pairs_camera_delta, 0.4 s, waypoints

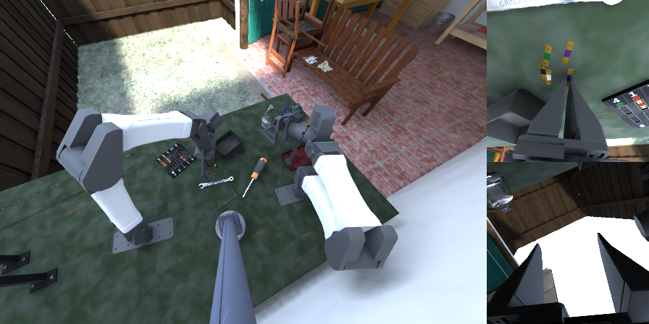R 105 -128 640, -71 -48 52, -71 49 -51, 75. L -147 10 703, 1 33 94, -100 -7 4, 5. Camera 1478, 0 -50 -87

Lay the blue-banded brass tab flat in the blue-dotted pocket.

R: position x=+0 y=+0 z=+0 | L: position x=-5 y=-6 z=-16 rotation rx=+2.1 ry=-1.2 rz=-0.7 grip=-4
